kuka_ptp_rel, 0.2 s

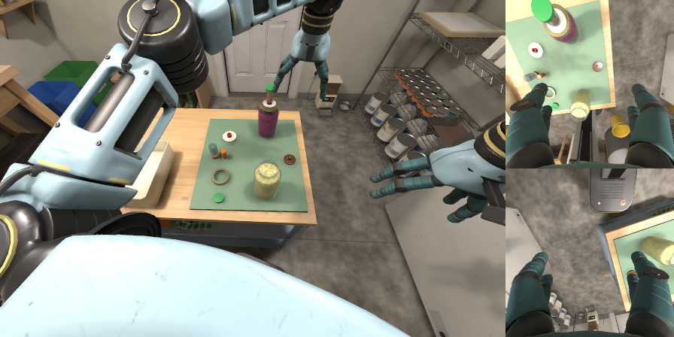R joints -12 132 29 130 -50 74 139, 348 -221 1129, 0 0 -100, 0 100 0, 112, tips 19 -66 131, 19 66 131, -19 66 131, -19 -66 131. L joints 109 5 -98 46 -74 98 -41, 583 58 1154, 3 2 -100, 14 -99 -2, 112, tips 19 66 131, 19 -66 131, -19 -66 131, -19 66 131. Torso joints 744. Base. Head 21 57. Camera 120 23 1430, 50 19 -84, 35 -94 0

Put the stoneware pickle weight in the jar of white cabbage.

R: PTP_REL {A1 -0.01, A2 0.01, A3 -0.01, A4 0.05, A5 -0.02, A6 -0.05, A7 0.04}
L: PTP_REL {A1 -3.17, A2 -3.86, A3 2.56, A4 -5.32, A5 -2.80, A6 0.64, A7 0.01}
